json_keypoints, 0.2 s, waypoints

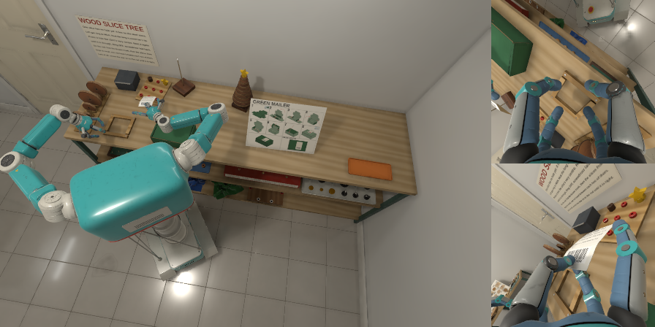R 549 -180 969, 95 24 -19, -20 0 -98, 0, tips 0 -5 122, 76 0 121, 0 4 123, -82 0 119. L 504 98 957, -4 -41 -91, -65 70 -29, 50, tips 0 32 123, 32 0 123, 0 -31 123, -32 0 123. Base. Camera -532 -193 2176, 37 -24 -90, -46 -89 5
{"right": {"points": [434.7, -209.6, 991.9, 550.7, -180.2, 978.6, 546.7, -180.2, 959.0], "thumb": [0.0, -5.1, 122.5], "index": [75.9, 0.0, 121.3], "middle": [0.0, 3.7, 122.8], "ring": [-82.5, 0.0, 119.2]}, "left": {"points": [509.2, 148.3, 1065.8, 481.7, 122.9, 946.6, 527.2, 74.1, 966.9], "thumb": [0.0, 31.7, 123.1], "index": [31.6, 0.0, 122.9], "middle": [0.0, -31.4, 122.9], "ring": [-31.7, 0.0, 123.1]}, "base": [0.0, 0.0, 0.000]}

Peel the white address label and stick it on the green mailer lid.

{"right": {"points": [434.8, -210.6, 992.0, 550.8, -181.2, 978.5, 546.8, -181.2, 958.9], "thumb": [0.0, 4.9, 116.3], "index": [75.5, 0.0, 121.5], "middle": [0.0, -11.9, 111.8], "ring": [-85.1, 0.0, 117.1]}, "left": {"points": [509.1, 148.1, 1065.9, 481.3, 122.9, 946.6, 527.1, 73.7, 967.0], "thumb": [0.0, 32.0, 123.4], "index": [31.9, 0.0, 123.0], "middle": [0.0, -31.8, 123.0], "ring": [-31.4, 0.0, 123.1]}, "base": [-3.1, 5.6, -0.119]}
